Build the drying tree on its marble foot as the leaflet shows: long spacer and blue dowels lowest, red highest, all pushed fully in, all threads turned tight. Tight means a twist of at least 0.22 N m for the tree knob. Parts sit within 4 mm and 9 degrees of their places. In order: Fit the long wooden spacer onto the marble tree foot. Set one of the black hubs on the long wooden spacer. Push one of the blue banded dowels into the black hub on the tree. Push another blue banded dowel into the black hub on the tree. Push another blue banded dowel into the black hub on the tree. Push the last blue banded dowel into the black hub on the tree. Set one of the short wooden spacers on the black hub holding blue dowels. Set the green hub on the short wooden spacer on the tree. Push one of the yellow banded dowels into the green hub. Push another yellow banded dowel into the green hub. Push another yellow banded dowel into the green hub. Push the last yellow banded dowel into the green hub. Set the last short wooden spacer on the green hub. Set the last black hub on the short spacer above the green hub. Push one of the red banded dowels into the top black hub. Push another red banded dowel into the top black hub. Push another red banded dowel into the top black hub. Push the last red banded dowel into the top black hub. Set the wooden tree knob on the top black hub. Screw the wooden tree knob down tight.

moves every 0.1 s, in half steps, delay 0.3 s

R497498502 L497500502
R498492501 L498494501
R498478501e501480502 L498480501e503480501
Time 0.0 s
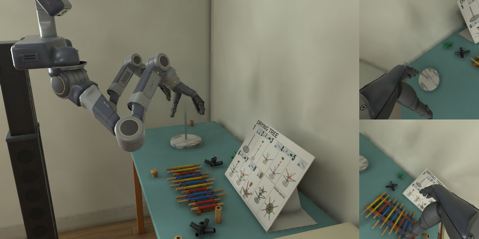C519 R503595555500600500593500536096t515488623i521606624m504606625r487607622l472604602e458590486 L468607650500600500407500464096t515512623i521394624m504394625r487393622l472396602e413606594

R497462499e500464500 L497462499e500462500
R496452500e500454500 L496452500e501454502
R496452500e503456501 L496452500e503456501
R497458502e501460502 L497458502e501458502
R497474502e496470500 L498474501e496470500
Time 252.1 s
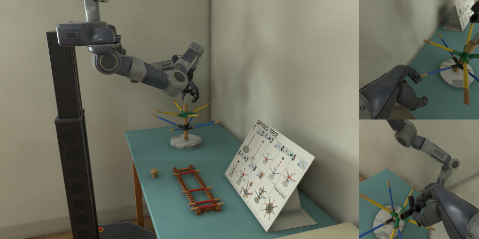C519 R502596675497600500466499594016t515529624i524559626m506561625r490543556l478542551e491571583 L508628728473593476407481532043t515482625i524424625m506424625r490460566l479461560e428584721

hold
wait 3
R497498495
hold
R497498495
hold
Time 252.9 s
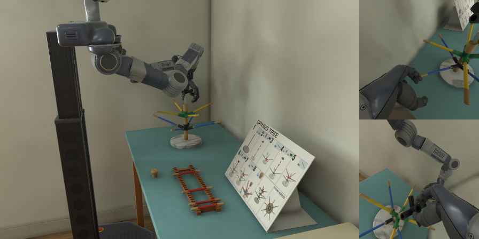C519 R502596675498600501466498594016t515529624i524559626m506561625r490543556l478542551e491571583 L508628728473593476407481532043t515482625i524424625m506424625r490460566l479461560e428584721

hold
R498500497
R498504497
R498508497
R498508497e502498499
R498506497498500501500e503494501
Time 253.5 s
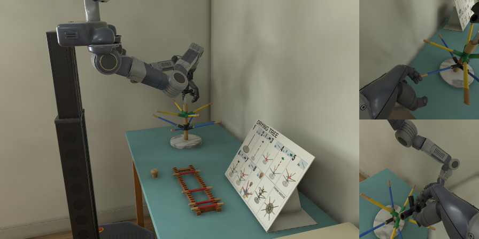C519 R502596675498600501466498594016t515529624i524559626m506561625r490543556l478542551e491572583 L508628728473593476407481532043t515482625i524424625m506424625r490460566l479461560e428584721

R498504497
R496506498
R496506498
R497506499
R499506498
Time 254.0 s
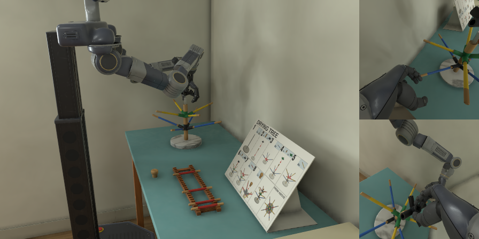C519 R502598674497600500466499594016t515529624i524559626m506561625r490543556l478542551e491572582 L508628728473593476407481532043t515482625i524424625m506424625r490460566l479461560e428584721

R498508497
R498508497
R498508497
R498508497
R498508497
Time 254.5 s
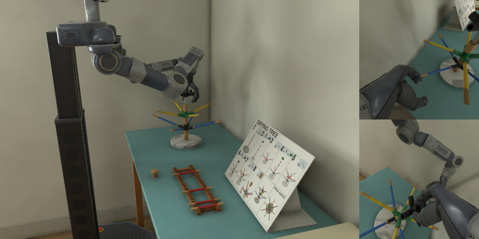C519 R502601675497600500466499594016t515529624i524559626m506561625r490543556l478542551e490573582 L508628728473593476407481532043t515482625i524424625m506424625r490460566l479461560e428584721

R498508497t503512497i498491497m501496499
R498506497
R498508497
R498510497
R498508497
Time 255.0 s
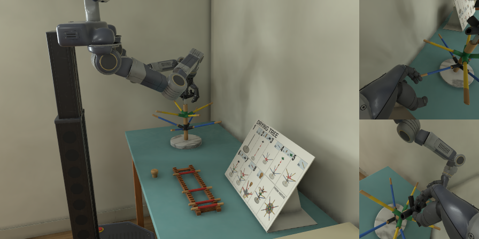C519 R502603675497600500466499594016t515529624i524559626m506561625r490543556l478542551e490574582 L508628728473593476407481532043t515482625i524424625m506424625r490460566l479461560e428584721

hold
hold
hold
R499510498498500501500
R500522500497500502500
R499524498497500502500
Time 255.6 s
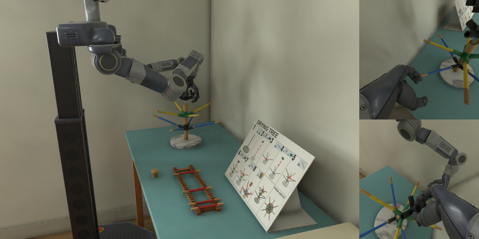C519 R502605675497600500466499594016t515529624i524559626m507561625r490543556l478542551e489575582 L508628728473593476407481532043t515482625i524424625m506424625r490460566l479461560e428584721

R499520498496500500500
R499516498
R498512497
hold
R498504497
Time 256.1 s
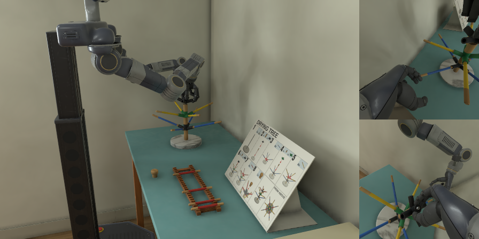C519 R502610675496600497466501594016t515529624i524559626m507561625r490543556l478542551e488576583 L508628728473593476407481532043t515482625i524424625m506424625r490460566l479461560e428584721

hold
hold
R499498498500500500500
hold
hold
R498500497
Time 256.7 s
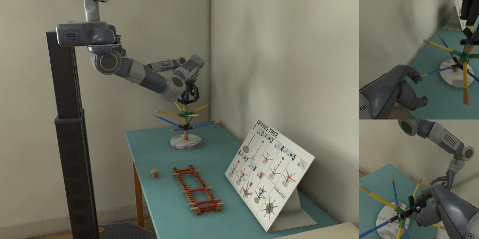C519 R502611675496600497466501594016t515529625i524559626m507561625r490543556l478542551e488576583 L508628728473593476407481532043t515482625i524424625m506424625r490460566l479461560e428584721

R498498497
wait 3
Ri498492498
Rt501506499i499496499m500498500
Rt500499500i500500499m500501500
Rt500498500i500501500m500502500
Rt500497500i500503500m500503500
Rt500497500i500504500m500504500
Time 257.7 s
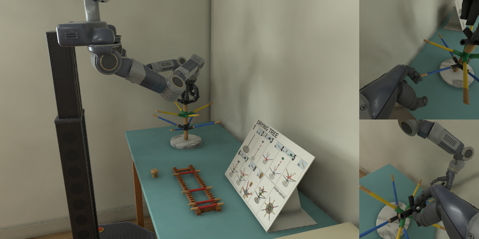C519 R502611675496600497466501594017t516529625i524560626m507561625r490543556l478542551e488576583 L508628728473593476407481532043t515482625i524424625m506424625r490460566l479461560e428584721

Rt500493500i500512500m500508500r500499502l500499502
Rt500493500i500512500m500510500r500499503l501497503
Rr500498507l501498505
Rt500498500m499504500r500500505l500499503
Rr500500503l500500502
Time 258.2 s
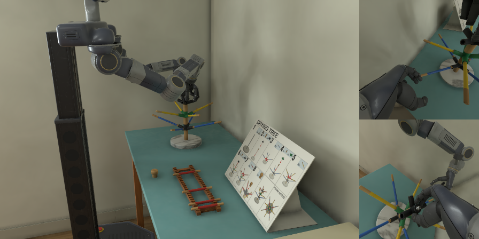C519 R503611675496600497466502594028t515524625i524566626m507567625r490542556l478541551e488576583 L508628728473593476407481532043t515482625i524424625m506424625r490460566l479461560e428584721

Rr500500502l500500502
Rr500500502
Rr500500502 L498484497
Rr500500502l501500502 L498462497
R498482497 L499442498
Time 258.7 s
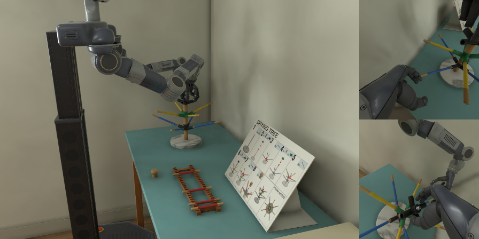C519 R502611675496600497466502594041t515519625i524575626m506575626r490541563l478539557e488576583 L508628728473593476407481532043t515482625i524424625m506424625r490460566l479461560e428584721

R499456491r500499501 L496432498
R501450467502500499500 L498434497
R502466431502502499500 L498442497
R506490405503502501500 L500460496
R507508395503502501500e493540415 L500480496
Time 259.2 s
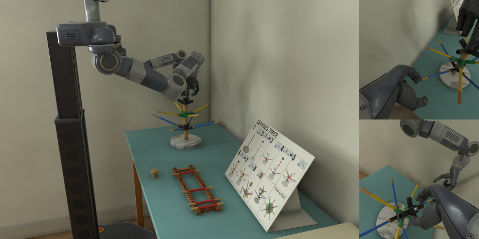C519 R503605674496600497466501594041t515519625i524575626m506575626r490540566l479539559e489575583 L508616728473593476407481532043t515482625i524424625m506424625r490460566l479461560e428581723

R506520394503502501500e485542413
R504526395503502501500
R503526397503502501500
R503528397502502499500
R503530397502502499500
